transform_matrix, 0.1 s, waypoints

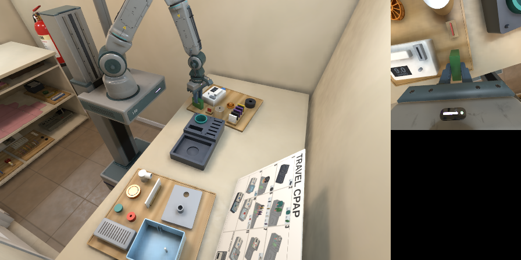R 382 195 59, 0 1 -100, -31 -95 -1, 22. Base. Camera 749 -572 679, -32 63 -71, 90 43 -2
matrix: 0.952 -0.307 -0.001 0.382 -0.307 -0.952 0.013 0.195 -0.005 -0.012 -1.000 0.059; gripper: 0.022
base: 0.000 0.000 0.000

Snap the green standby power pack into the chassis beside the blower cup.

matrix: 0.954 -0.300 -0.002 0.382 -0.300 -0.954 0.013 0.195 -0.006 -0.011 -1.000 0.074; gripper: 0.018
base: 0.000 0.000 -0.001
